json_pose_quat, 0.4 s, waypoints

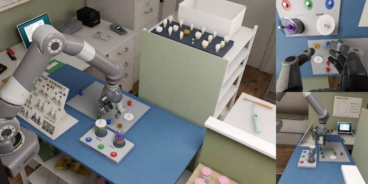R 564 -225 132, 0 2 -100, 23 97 2, 46, tips 0 -35 176, 30 34 178, 0 34 178, -30 33 178. Base. Camera -502 -842 1274, 71 31 -63, 44 -90 4
{"arm": {"position": [0.564, -0.225, 0.132], "rotation": [0.000, 0.117, 0.993, 0.012], "gripper": 0.046, "thumb": [0.000, -0.035, 0.176], "index": [0.030, 0.034, 0.178], "middle": [0.000, 0.034, 0.178], "ring": [-0.030, 0.033, 0.178]}, "base": [0.000, 0.000, 0.000]}

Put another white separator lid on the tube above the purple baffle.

{"arm": {"position": [0.685, -0.267, 0.080], "rotation": [0.000, 0.191, 0.982, -0.002], "gripper": 0.047, "thumb": [0.000, -0.036, 0.176]}}
